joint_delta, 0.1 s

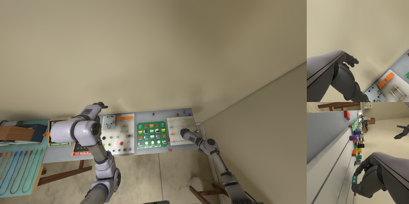R joints -22 24 89 104 -38 -153, 355 -280 40, 78 2 -63, 11 98 17, 7, tips 14 31 124, 22 62 126, 5 43 68, -11 40 59, -27 38 54. L joints 8 -1 139 2 -106 -9, 428 264 373, 7 6 -100, -99 15 -6, 96, tips 15 12 123, 26 -105 124, 5 -106 125, -16 -106 122, -40 -102 103. Torso joints 738. Base. Head -6 64. Camera 221 -6 930, 43 -4 -90, -10 -100 0

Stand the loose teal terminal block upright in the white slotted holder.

R499490552336483695493t503508498i499491497m500500498r500500499l500500499 Lt500500500l500500500 B500500500
